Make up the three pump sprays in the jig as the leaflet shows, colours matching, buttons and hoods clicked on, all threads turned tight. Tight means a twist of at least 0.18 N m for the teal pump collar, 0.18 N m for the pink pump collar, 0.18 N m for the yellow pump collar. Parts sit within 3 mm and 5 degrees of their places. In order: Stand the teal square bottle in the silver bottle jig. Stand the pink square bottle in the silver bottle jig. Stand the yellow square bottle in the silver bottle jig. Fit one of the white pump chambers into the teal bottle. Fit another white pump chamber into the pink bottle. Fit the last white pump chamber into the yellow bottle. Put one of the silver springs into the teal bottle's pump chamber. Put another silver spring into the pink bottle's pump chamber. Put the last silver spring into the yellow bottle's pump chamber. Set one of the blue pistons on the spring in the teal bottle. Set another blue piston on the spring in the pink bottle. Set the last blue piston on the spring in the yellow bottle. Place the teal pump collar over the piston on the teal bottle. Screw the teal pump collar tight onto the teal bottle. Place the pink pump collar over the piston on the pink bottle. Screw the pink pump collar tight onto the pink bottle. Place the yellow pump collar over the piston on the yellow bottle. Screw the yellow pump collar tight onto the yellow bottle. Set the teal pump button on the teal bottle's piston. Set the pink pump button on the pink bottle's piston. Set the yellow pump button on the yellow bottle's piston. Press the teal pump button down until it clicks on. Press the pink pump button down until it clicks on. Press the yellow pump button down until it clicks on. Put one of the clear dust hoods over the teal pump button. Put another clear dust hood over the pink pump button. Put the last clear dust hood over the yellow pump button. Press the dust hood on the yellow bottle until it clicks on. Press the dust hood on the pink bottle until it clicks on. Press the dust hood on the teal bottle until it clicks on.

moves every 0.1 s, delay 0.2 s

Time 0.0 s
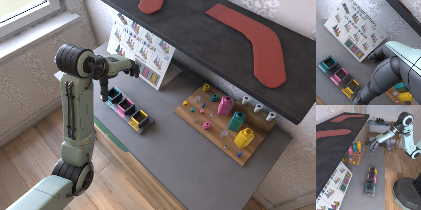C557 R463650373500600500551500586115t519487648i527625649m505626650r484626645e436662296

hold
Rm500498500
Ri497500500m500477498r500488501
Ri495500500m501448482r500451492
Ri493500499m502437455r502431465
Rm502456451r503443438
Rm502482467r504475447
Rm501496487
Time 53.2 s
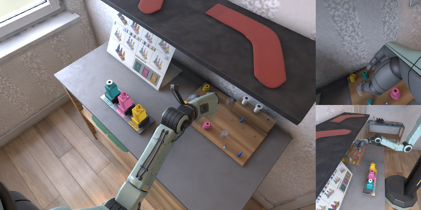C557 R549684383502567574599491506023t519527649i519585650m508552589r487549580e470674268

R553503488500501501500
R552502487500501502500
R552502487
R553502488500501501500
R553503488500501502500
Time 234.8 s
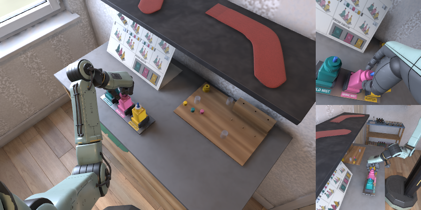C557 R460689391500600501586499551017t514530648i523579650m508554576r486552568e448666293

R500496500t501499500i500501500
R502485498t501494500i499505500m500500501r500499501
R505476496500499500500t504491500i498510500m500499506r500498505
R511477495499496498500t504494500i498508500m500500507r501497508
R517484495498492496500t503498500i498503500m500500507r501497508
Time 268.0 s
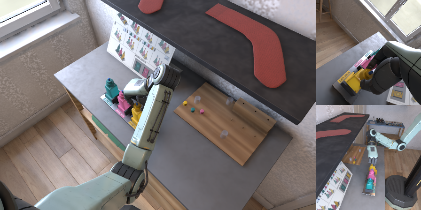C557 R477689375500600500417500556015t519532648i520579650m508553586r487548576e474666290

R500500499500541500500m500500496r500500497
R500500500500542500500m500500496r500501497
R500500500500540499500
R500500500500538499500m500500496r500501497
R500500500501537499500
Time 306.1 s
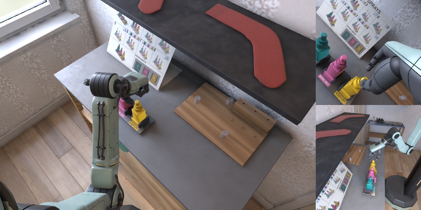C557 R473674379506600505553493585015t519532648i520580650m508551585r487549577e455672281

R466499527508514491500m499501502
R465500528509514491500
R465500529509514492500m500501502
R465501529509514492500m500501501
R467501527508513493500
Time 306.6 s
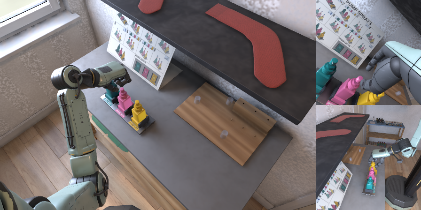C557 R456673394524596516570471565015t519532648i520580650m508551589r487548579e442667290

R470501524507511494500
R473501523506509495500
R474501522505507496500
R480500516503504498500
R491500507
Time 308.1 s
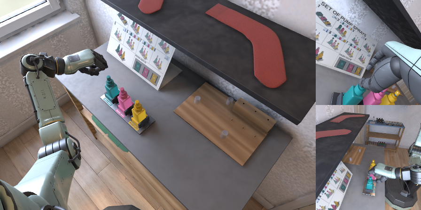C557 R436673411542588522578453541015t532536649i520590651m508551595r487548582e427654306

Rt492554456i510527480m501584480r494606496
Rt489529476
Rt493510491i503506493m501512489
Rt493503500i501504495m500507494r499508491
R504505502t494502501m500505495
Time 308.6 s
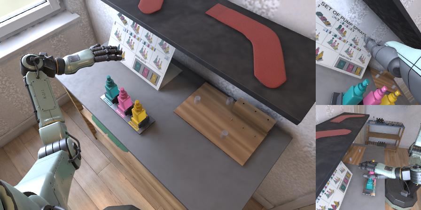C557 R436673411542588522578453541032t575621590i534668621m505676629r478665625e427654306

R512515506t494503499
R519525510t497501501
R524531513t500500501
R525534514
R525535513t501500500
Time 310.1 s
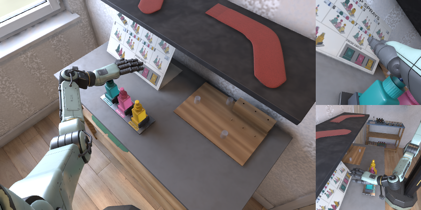C557 R454704421541589522579454541034t569624589i535672616m506683622r477673616e435651313

hold
hold
R502515499
R502507499
R502493500
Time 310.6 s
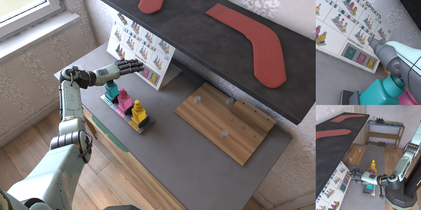C557 R454704421539590521579456542034t569624589i535672616m506683622r477673616e435651312

R507481497
R514473489
R521475478
R529486470
R532501468
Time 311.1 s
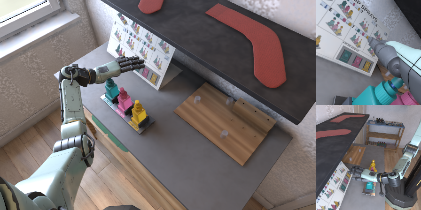C557 R458696418541589522578454541034t569624589i535672616m506683622r477673616e438658305

R526515473
R518521480
R508519490
R502515497
R500513500
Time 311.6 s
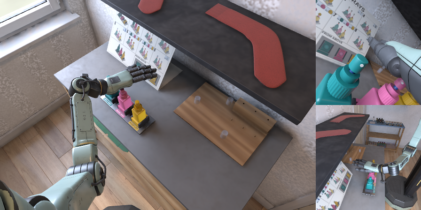C557 R471699405541588522578453541034t569624589i535672616m506683622r477673616e445666292

R500513500
R500515500
R500517500
hold
hold
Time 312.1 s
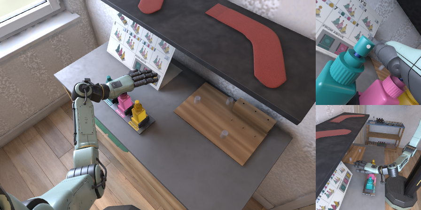C557 R471704404540589521579455542034t569624589i535672616m506683622r477673616e445666292

R502515500
hold
R502509501
R502496501
R505483498
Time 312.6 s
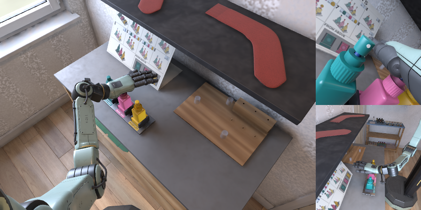C557 R471704404539590521579456543034t569624589i535672616m506683622r477673616e445666292

R513473490
R523473480
R531485471
R532500469
R526515473
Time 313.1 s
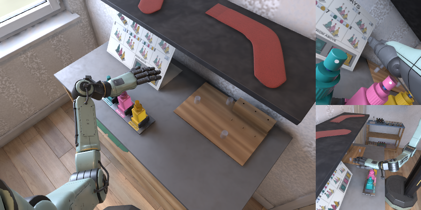C557 R478694398541588522578453541034t569624589i535672616m506683622r477673616e449670284

R517521481
R508518491
R502514498
R500513500
R499513500
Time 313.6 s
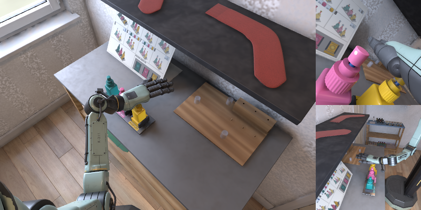C557 R488701388541588522578453541034t569624589i535672616m506683622r477673616e452673274

R499514500
R500517500
hold
hold
hold
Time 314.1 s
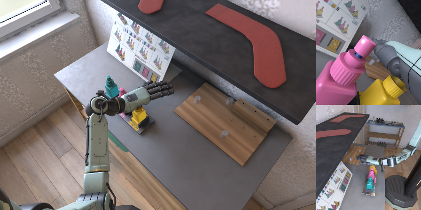C557 R488704388540589521579455542034t569624589i535672616m506683622r477673616e452673274

hold
R502498501
R503481501502501497500
R507463501501501500500
R511451498498501505500
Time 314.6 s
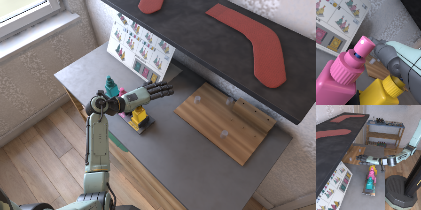C557 R488703388539590520579456542034t569624589i535672616m506683622r477673616e452674274

R518449496496500509500
R524453496494500511500
R525460498494500510500
R521467498496500508500
R511480498
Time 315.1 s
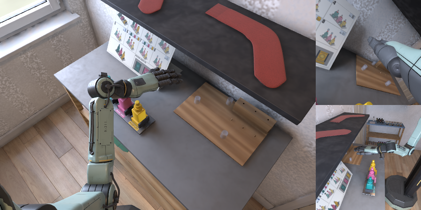C557 R496678386526596514585470544034t569624589i535672616m506683622r477673616e457670285

hold
R500500499
R500501500
hold
hold
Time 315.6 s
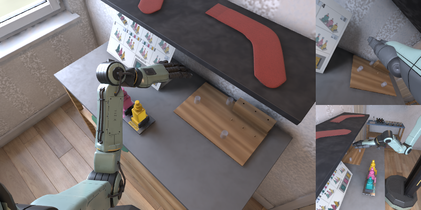C557 R500671385521597512586476545034t569624589i535672616m506683622r477673616e458668288

Rt504498501i499498502m500499501
Rt522478513i495489512m499473520r501491510
Rt525445535i490477521m499418526r503443528
Rt499413552i488468524m501383487r507392506
Rt448397547i491467519m503409450r508395457
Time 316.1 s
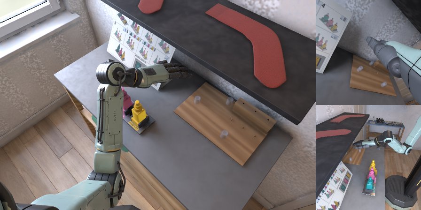C557 R500671385521597512586476545034t583612597i531665624m505664638r478666624e458668288

Rt433418524i495476511m502458446r506442437
hold
Rt480480496m501498491
Rt489493498r500500497
Rm500500499
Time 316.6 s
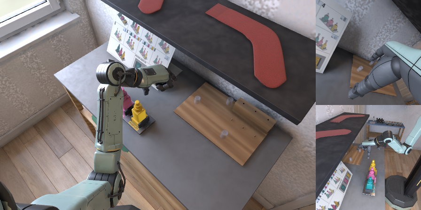C557 R500671385521597512586476545078t528492649i519625648m508552591r487549582e458669288

hold
hold
hold
R512508504499497501500t499506501i500492502
R525517508498492502500t499509501i500489502
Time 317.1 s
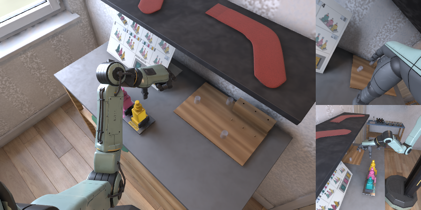C557 R500671385521597512586476545082t520487647i519625648m508552590r487549580e458669288

R532521509497488502500t500511501i500488501
R534522510497484503500t500510500i500489500
R534522510497482503500t500510500i500490500
R534522510497482503500t500510500i500490500
R534523510497482503500t500511500i500490500
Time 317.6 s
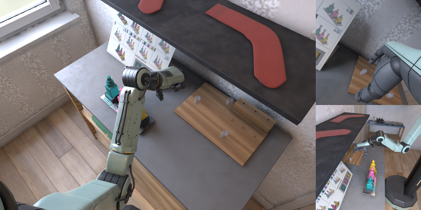C557 R514681390515598510575482563060t520501649i519608650m508552590r487549580e465668287

R534522511497482503500t500511500i500489500
R534522511497483503500t500510500i500489500
R534522511497483503500t500510500i500489500
R533522510497482503500t500510500i500495500
R532521510497483503500t500499500
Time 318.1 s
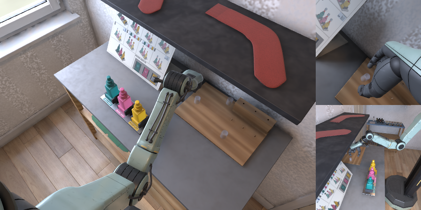C557 R533695396505600505548493587032t519519649i519589650m508552590r487549580e480663292

R529519509498487502500t500502499i500494499m500500499r500500498
R524516507499491502500t500500499i500498500m500501500r500499500
R514509503t500505500
Rt500502500i500499500m500500501
Rt500505500i500494499m500500498r500501498
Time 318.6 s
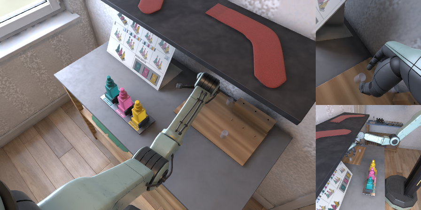C557 R547704400500600501528499596026t520524648i520586650m508553589r487548580e493655300

R500499500t500501500i499500500m500499500r500501500
R500501500i500502500m500500501
R498510501
R496518500i500501500
R496518500
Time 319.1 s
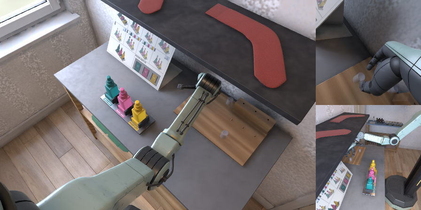C557 R547705400500600502529498596023t520527648i520585650m508552589r487549580e492655299

R497513500
R499507500
R500503500
R500500500
hold
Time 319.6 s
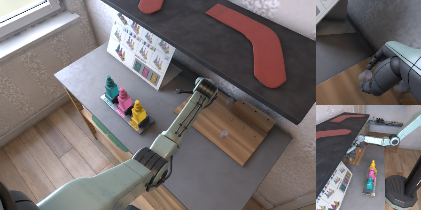C557 R545712400500600502529498596023t520526648i520585650m508552590r487549580e491656299

Rt500501500i500499500
Rt500504500i500496500
hold
Rt500504500i500496500
Rt500503500i501496500
Rt500503500i501496500
Rt499503500i500496500
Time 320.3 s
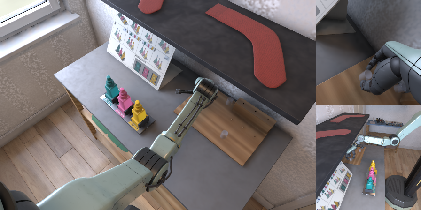C557 R545712400500600502529498596017t520531648i520581650m508552590r487549580e491656299

Rt500503500i500496500
Rt500500501i500499500
Rt500502499i500497499m500500499r500500499
Rt501506498i501495498m500499496r500500496
hold
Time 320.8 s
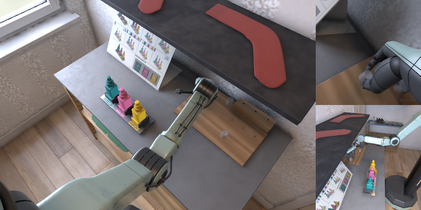C557 R545712400500600502529498596013t519533649i521578650m508552590r487549580e491656299

R499498500t501507499i501494499m500500496r500500496
R492488500500499500500m500500496r500500497
R483477501m500500496r500500497
R469473502500498500500m500500496r500501497
R456475503500497500500m500500496r500501497
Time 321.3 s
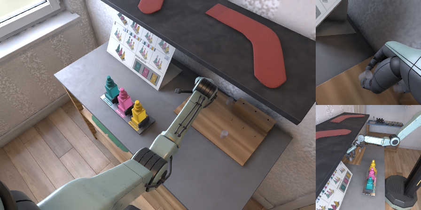C557 R543708400500600502528498596011t520534648i521577650m508552583r487549574e489657298

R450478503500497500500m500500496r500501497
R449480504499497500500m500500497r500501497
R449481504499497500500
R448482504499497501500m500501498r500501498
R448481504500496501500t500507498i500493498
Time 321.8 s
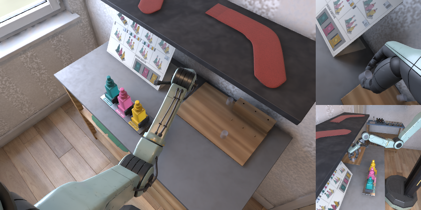C557 R521696402501600502524497597011t520534648i521577650m508552578r487550570e480661296

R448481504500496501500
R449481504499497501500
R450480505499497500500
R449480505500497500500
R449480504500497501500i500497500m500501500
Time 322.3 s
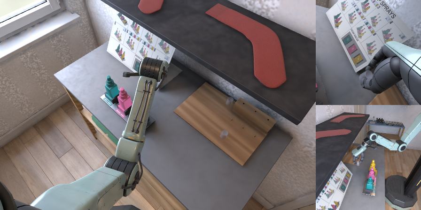C557 R490685404501600502517498598008t519537648i521574649m508553576r487551568e467663297

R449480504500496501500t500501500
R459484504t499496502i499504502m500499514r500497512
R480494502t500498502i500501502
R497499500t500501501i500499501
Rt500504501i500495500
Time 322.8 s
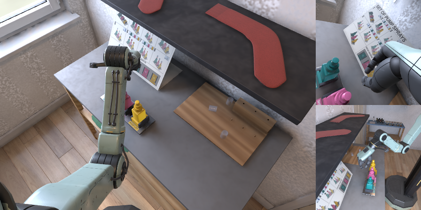C557 R465675407501600502512497599004t519539648i521572650m508552584r487549575e459662301

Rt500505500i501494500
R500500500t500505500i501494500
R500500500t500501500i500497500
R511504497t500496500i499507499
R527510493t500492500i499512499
